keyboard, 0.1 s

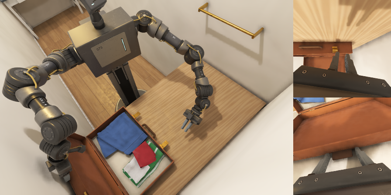R -467 699 56, -36 88 -31, 65 0 -76, 79. L 106 1035 324, -57 52 -63, 62 -23 -75, 19. Base. Camera 1927, -12 87 48, 99 14 0

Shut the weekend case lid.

R> x7
